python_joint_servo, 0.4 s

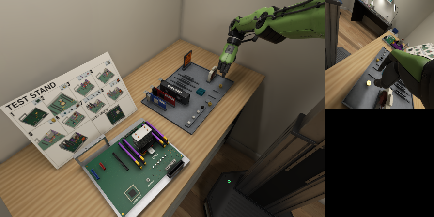R joints -58 34 8 92 29, -237 -486 106, 5 2 -100, 99 12 6, 17, tips 15 25 125, 15 69 126, 6 44 74, -10 40 66. Torso joints 879. Base. Camera 523 -263 730, -48 -40 -78, -63 77 0
arm.servo_j([-1.011, 0.592, 0.134, 1.603, 0.504])
arm.gripper.move(0.017)
arm.move_thumb(0.015, 0.025, 0.125)
arm.move_index(0.015, 0.069, 0.126)
arm.move_middle(0.006, 0.044, 0.074)
arm.move_ring(-0.010, 0.040, 0.066)
torso.move(0.879)
base.move(0.000, 0.000, 0.000)

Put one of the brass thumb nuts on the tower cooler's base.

arm.servo_j([-1.012, 0.594, 0.128, 1.610, 0.506])
arm.move_index(0.015, 0.070, 0.126)
torso.move(0.830)
